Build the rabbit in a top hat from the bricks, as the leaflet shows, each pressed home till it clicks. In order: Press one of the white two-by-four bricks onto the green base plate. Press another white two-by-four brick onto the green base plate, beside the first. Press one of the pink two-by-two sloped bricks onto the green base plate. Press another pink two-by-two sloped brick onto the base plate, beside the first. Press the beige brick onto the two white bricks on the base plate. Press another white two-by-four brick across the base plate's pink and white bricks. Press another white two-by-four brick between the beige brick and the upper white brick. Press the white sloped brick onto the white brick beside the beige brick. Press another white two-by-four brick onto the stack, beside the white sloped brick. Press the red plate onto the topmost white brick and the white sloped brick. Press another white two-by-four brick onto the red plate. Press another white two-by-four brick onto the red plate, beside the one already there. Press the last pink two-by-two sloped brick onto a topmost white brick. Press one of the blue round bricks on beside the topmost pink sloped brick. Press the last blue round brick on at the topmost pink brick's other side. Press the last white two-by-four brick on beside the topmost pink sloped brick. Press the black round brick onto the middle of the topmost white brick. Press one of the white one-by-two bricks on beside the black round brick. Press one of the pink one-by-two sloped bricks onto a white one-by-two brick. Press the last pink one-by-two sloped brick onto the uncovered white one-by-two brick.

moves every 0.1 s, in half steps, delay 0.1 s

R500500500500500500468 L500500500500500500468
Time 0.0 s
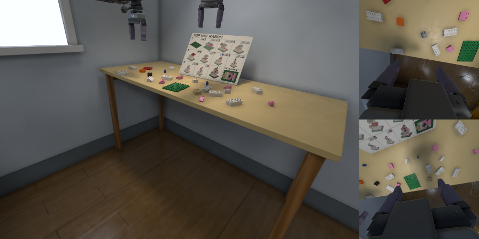C528 R534499493500600500575500433094e480453421 L439520524500600500575500433094e366468470

R500516500500486500500 L500516500500510500500
R500540500500466500500 L498542500500524500500
R496568497500454500500 L485564493500532500500
R493592493500452500500 L466576485500532500500
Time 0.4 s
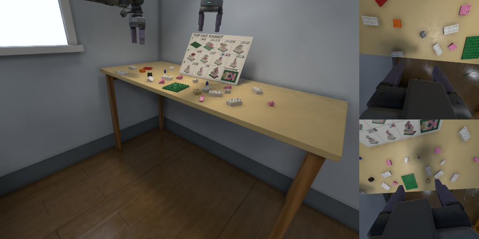C528 R534505493500600500585500447073e480453421 L438526524500600500566500425069e366468470

R483600482500452500500 L438574475500534500500
R473594472500450500500 L413560466500534500500
R458580457500450500500 L392546458500534500500
R445562442500452500500 L383536454500534500500
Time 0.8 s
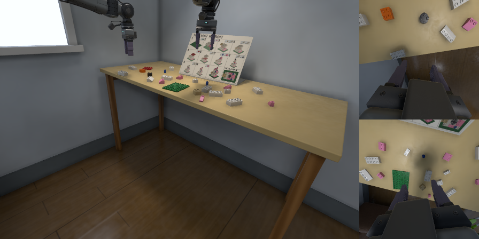C528 R529527489500600499599500483062e478456417 L423541518500600500544500410062e357468463

R431548429500452500500 L381530451500534500500
R423538419502450500500 L387528454500532500500
R416534413502450500500 L408522463500532500500
R416532411500452500500 L434514474500534500500
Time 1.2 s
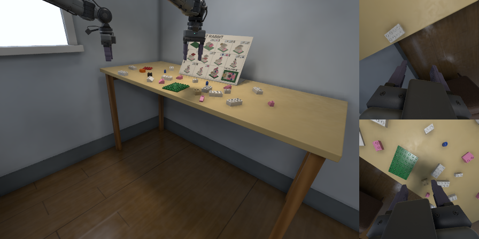C528 R513537472500600500598500522062e467465400 L397548508500600500519500402062e338464450

R418532412498452500500 L464508486500526500500
R416532411500452502500 L489504496
R418530414500452502500
R423530417500452500500
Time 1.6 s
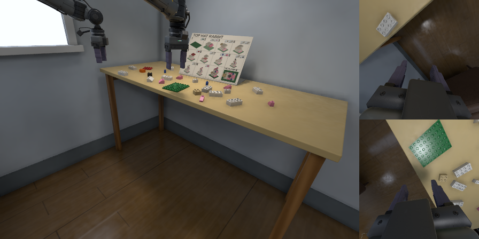C528 R493544452500600500583500556062e455468378 L390549506500600500504500400062e331461447

R436526434500450500500
R455518452500450502500
R477508475500466502500
R490504490500486502500
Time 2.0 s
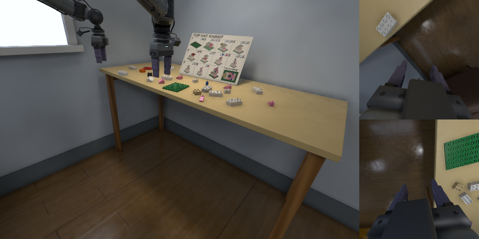C528 R480549439500600500557500582062e455465361 L390549506500600500505500400062e331462447

hold
hold
R502500502
hold
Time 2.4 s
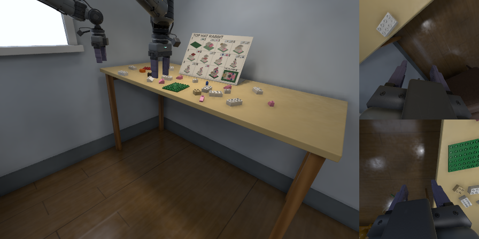C528 R480549439499600500554500584062e455465359 L390549506500600500505500400062e331462447

hold
R502500502
hold
hold
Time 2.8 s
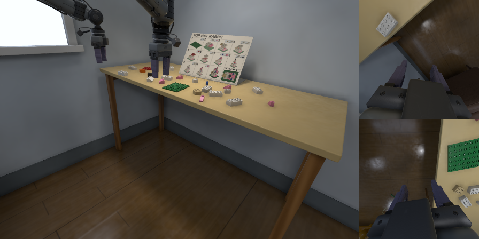C528 R480549439499600500554500584062e455465360 L390549506500600500505500400062e331462447

hold
hold
R500512500e498512498 L500512500e503512496
R500528500e498528498 L500528500e503530496
R500540498e500540498 L500540498e502540500
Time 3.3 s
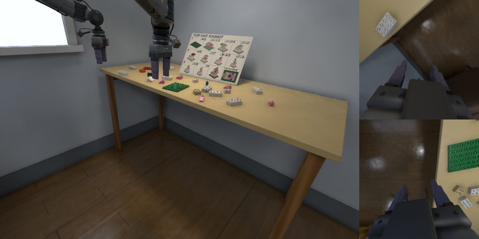C528 R480551439499600500554500584062e455466360 L390551506500600500505500400062e331463447

R500542500e500540498 L500542500e500542502
R500538500e498540500 L500538500e502540500
R500526500e496532499 L500526500e502532498
R500510500e498514500 Le502514498
